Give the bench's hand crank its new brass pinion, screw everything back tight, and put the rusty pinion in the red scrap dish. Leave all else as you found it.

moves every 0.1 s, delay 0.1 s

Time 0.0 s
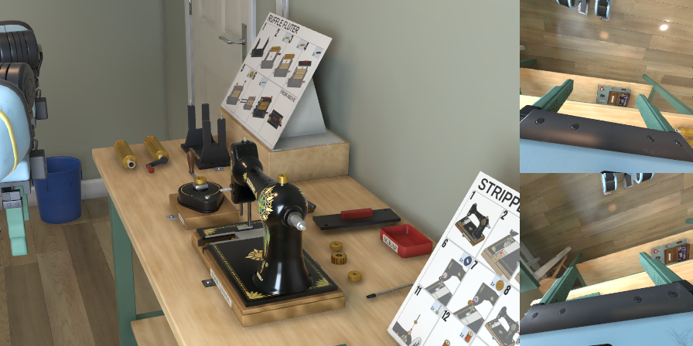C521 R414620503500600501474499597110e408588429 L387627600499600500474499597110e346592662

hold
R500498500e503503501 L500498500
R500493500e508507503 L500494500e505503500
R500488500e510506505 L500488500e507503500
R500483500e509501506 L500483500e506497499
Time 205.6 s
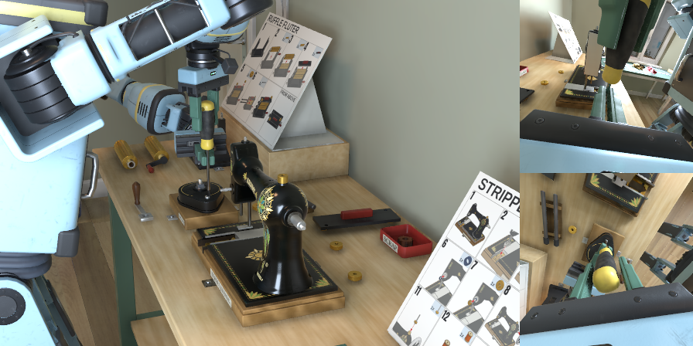C521 R471621637500600500462500408043e491544566 L472639635524507403403500476006e396616727

R500500500500448500500
R500500500500448500500
R500500500501448500500e503508498
R500500500501448501500
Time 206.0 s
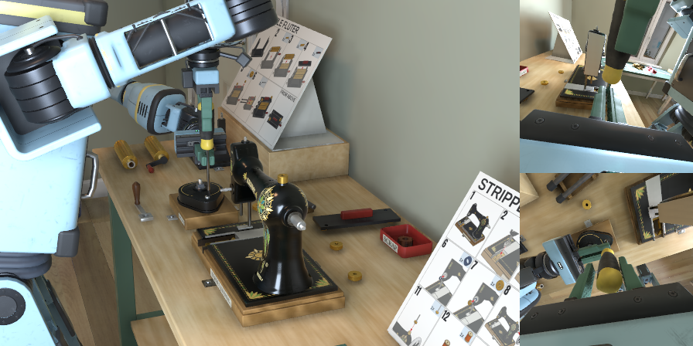C521 R471621637500600500539500408043e493549566 L472639635524507403403500476006e396615727

R500500500500448501500
R500500500500448500500
R500499500501448500500
R499500500501448500500
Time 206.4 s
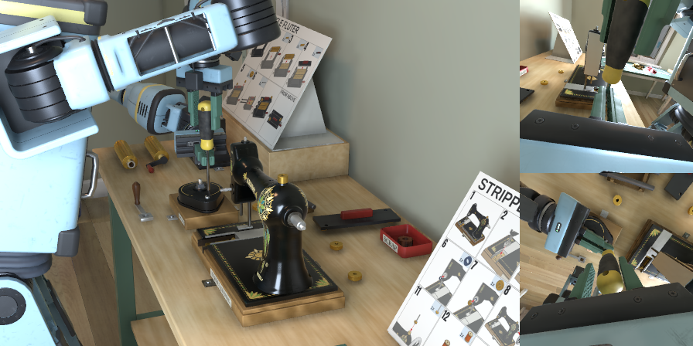C521 R471620637500600500593500464043e495554565 L472639635524507403403500476006e396615727

R500500500500448500500
R500500500500448500500e502505500
R500500500500448500500
R500500500500448500500
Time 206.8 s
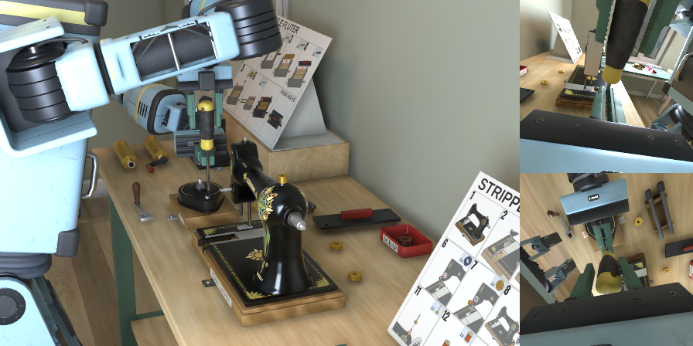C521 R471621637500600500591500542043e495557565 L472639635524507403403500476006e396616728

R500499500500448500500
R500500500500448501500
R500500500500448501500
R500500500501448500500e501504499
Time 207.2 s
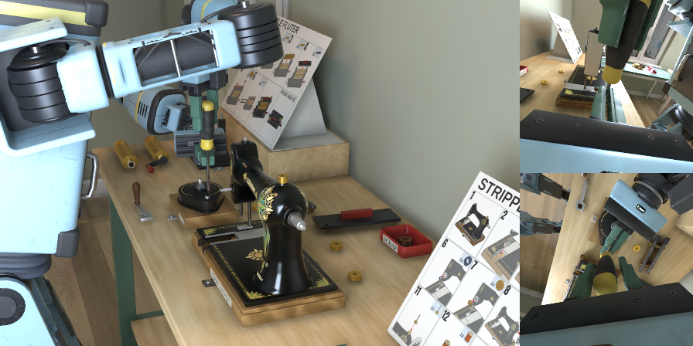C521 R471620637500600500533500594043e496561565 L472639635524507403403500476006e396616728

R500500500501448500500
R500500500500448500500
R500500500500448500500
R500500500500452500500
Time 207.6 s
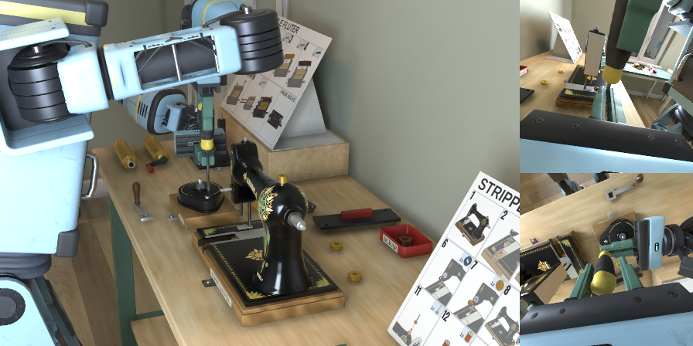C521 R471620637500600500456500590043e497563565 L472639635524507403403500476006e396616728

R500500500500470500500
hold
hold
R499500500500500500460
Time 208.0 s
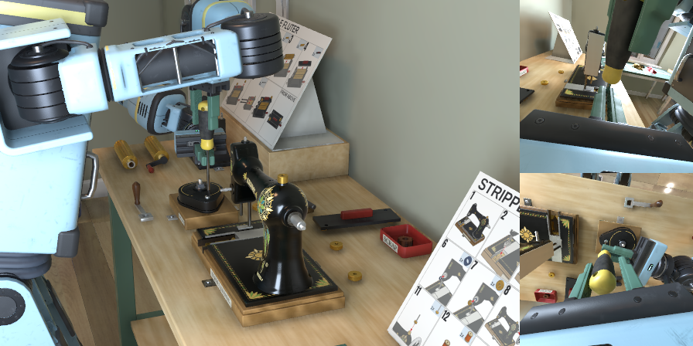C521 R471620637500600500434500575043e497564565 L472639635524506403403500476006e396616728

R500500500500500500460
R500500500500500500460
hold
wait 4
R499501500500522500500
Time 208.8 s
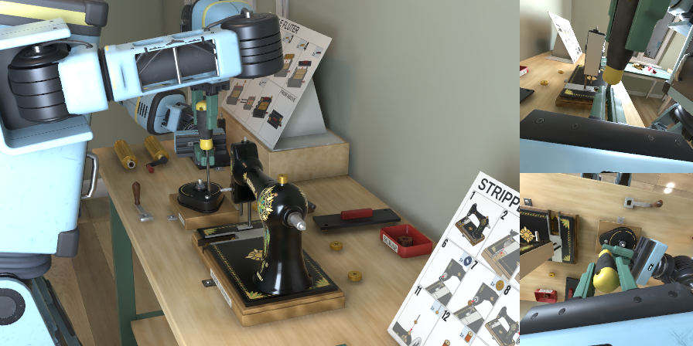C521 R471620637500600500434500575034e497564565 L472639635524506403403500476006e395616728

R499502500500544500500e499494500
R499502500499550500500
R499502500499551501500
R500502500500551501500
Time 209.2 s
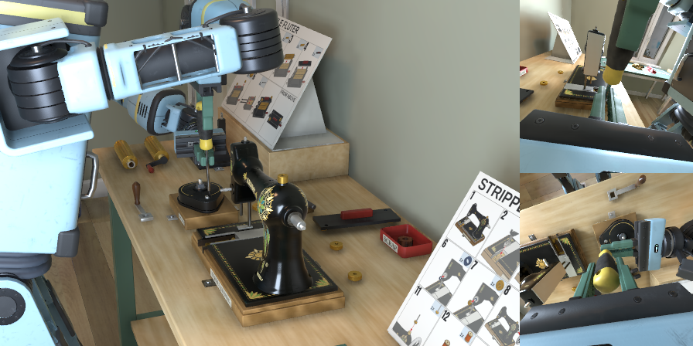C521 R471620637500600500489500599034e496561565 L472639635524506403403500476006e395616727

R500502499500551500500
R499502500500552500500
R499502500500552500500e498491501
R499502500500551500500
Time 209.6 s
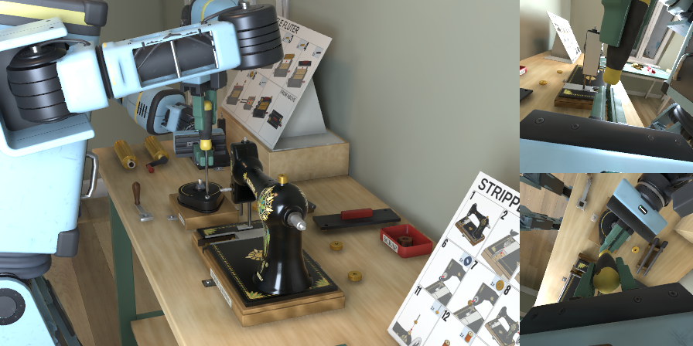C521 R471620637500600500563500578034e496558565 L471639635523506403403499477006e395616728

R499502500500551500500
R499502500500551500500
R499502500500551500500
R499502500500552500500
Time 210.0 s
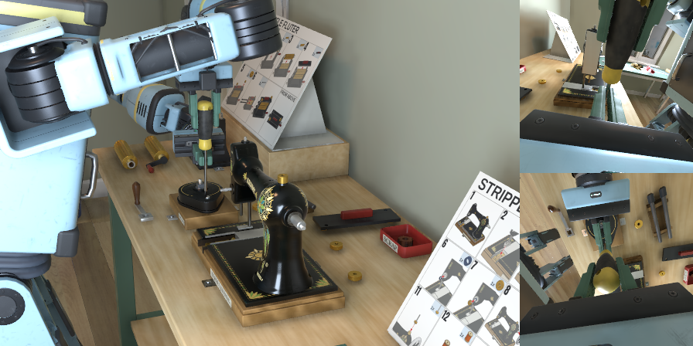C521 R471620637501600500599499511034e495556565 L471639635523507403403499477007e395615728

R500502500500552500500e497490502
R500502500500551500500
R499502501500551500500
R499502501499551500500
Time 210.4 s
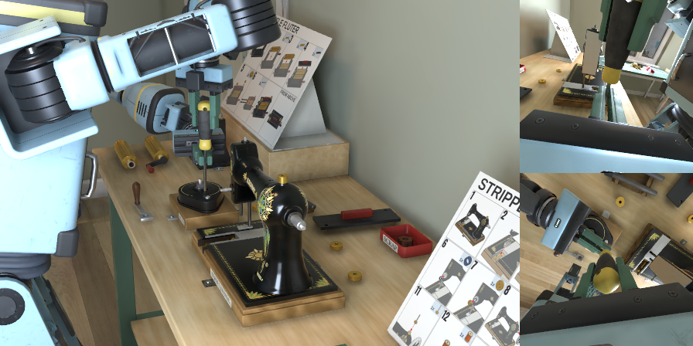C521 R471620637500600500578500437034e494552565 L471639635523507403403499477007e395615728

R499502500499551500500
R499502500500551500500e495488502
R499502500500552500500
R499502500499551500500
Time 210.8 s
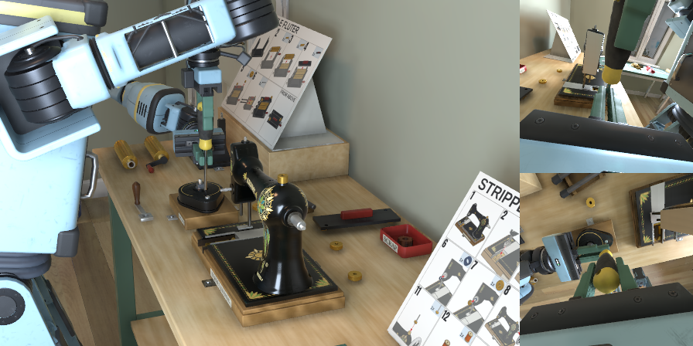C521 R471620637500600500511500401034e492547565 L471639635523507403403499477006e395615728

R500502500499548500500
R500502500499531500500
hold
R500502499499503500500
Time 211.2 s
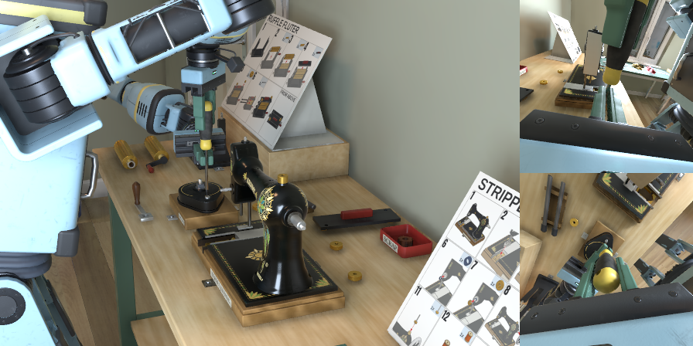C521 R471620637500600501458500409033e491544566 L471639635524506403403500476006e395615728

hold
R500502499499501500500 L503499497500499500536
R500501499499498500500
R500501499499495500500 L502498498
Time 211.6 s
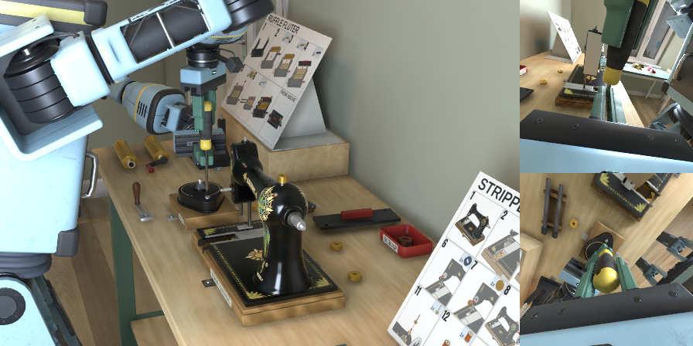C521 R471620637500600501458501409033e491544566 L472639635524506403403500476014e396616727

R501498499499496500500 L500498500
R500496499 L500495501
R500493499 L500490501
R500491499499496500500 L499486501
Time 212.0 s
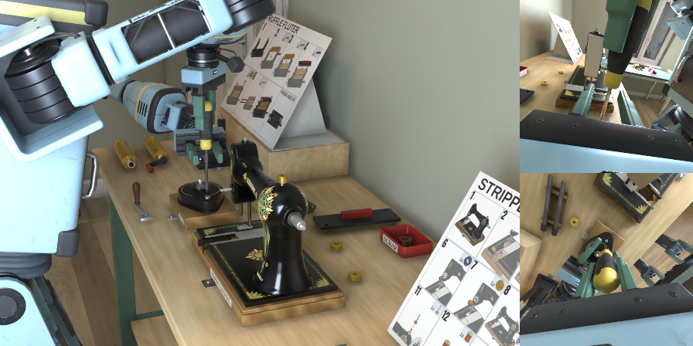C521 R471620637500600501462501408033e491545566 L472637635525506403403500475042e395614728

R500491500499479500500 L499483500
R500496500500461500500 L499482501
R500500500500454500500 L500484502
R501500500500452500500 L500486501
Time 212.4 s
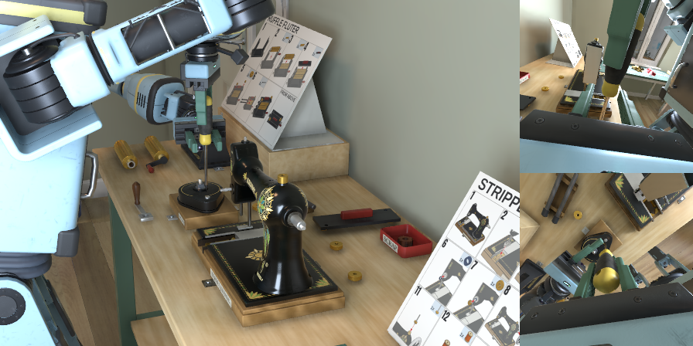C521 R471617637500600500501500400033e492547565 L472630635525506403403500475042e395611730

R500500500500452501500 L500492500
R500499500501452501500e503507499
R500499501501452500500
R500499501501452500500
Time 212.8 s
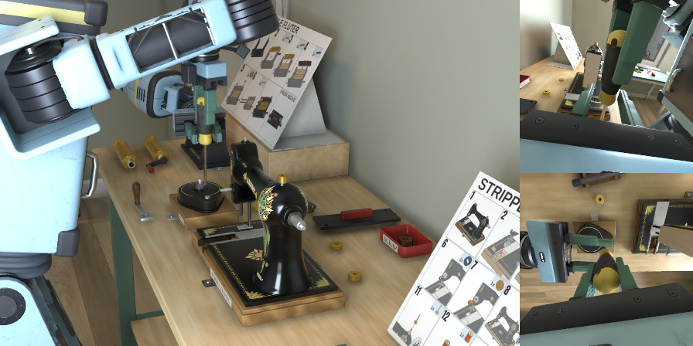C521 R471617637500600500568500427033e494551565 L472627635525506403403499475042e395610731

R500499500500451500500
R500499500500455500500
R500500500500472500500
R500500500
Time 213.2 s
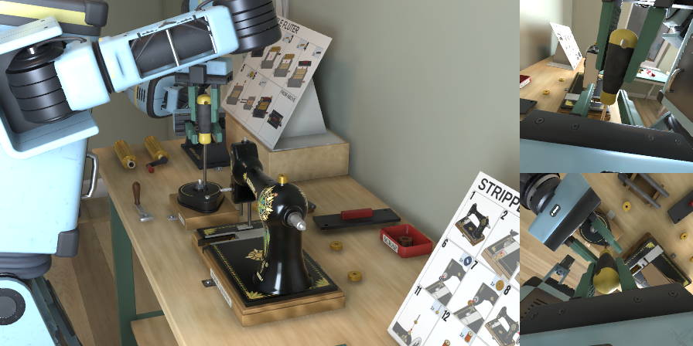C521 R471617637500600500599500486033e495554565 L472627635525506403403500475042e395610731

hold
R500500500500500500500
L499500500501500500460
L499500500501500500460
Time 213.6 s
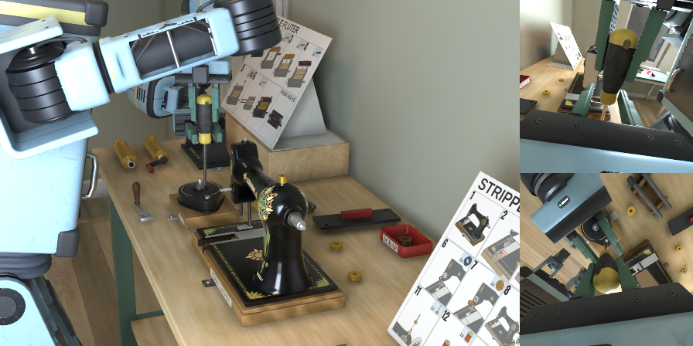C521 R471617637500600500599500489033e495554565 L472627635525506403403499475041e395610731

L500500500500500500467
hold
hold
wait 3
R498500499500500501517
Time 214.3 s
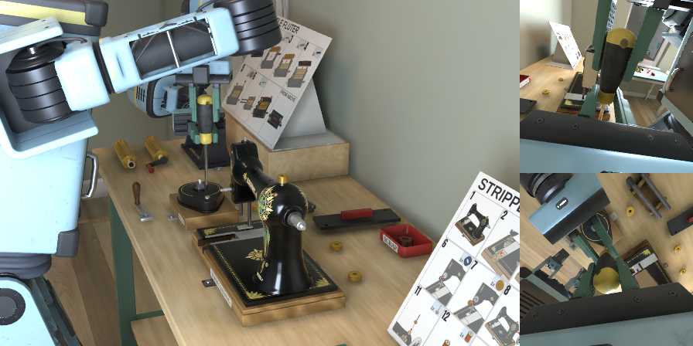C521 R471617637501600500599499489033e495554565 L471627635524507403403500476027e395610731

hold
hold
hold
R500494500
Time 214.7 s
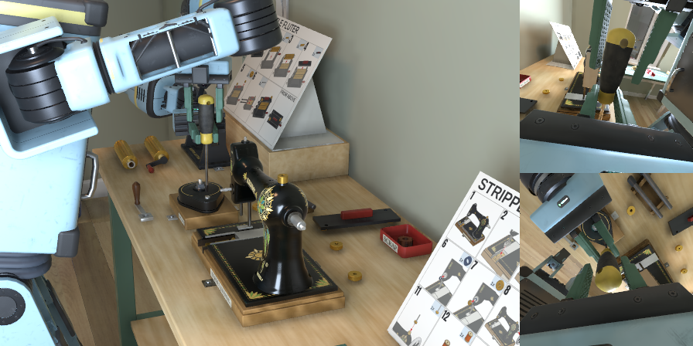C521 R471617637500600500599500489050e495554565 L472627635525507403403500475027e395610731

R500483500
R502471497
R505462490
R511465478
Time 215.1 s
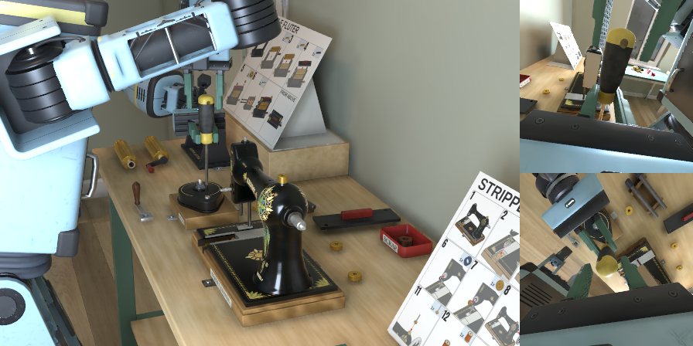C521 R472605635500600500599500489050e494549561 L472627635525507403403500475027e395610731

R518478465
R522489456e505495454 L501494500
R523492453 L501484500501500501500
R522492453 L501480500504499506500e507476509
